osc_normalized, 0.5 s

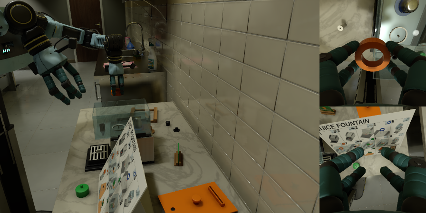R 475 -269 1208, 46 8 -89, 17 -98 0, 25, tips 19 -21 131, 19 20 131, -19 21 131, -19 -21 131. L 451 191 1066, -1 0 -100, 38 -93 0, 39, tips 19 27 130, 19 -28 131, -19 -30 131, -19 29 130. Base. Camera 787 -862 1423, -12 92 -38, 99 12 -1

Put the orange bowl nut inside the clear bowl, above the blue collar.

[-0.002, -0.006, 0.001, 0.000, 0.000, 0.000, 0.55, 0.000, 0.000, 0.000, 0.000, 0.000, 0.000, 0.000, 0.000, 0.000, 0.000, 0.000, 0.000, 0.477, -0.289, -0.273, 0.007, -0.011, 0.202, 0.57, 0.000, 0.000, 0.000, 0.000, 0.000, 0.000, 0.000, 0.000, 0.000, 0.000, 0.000, 0.000, 0.000, 0.000, 0.000]
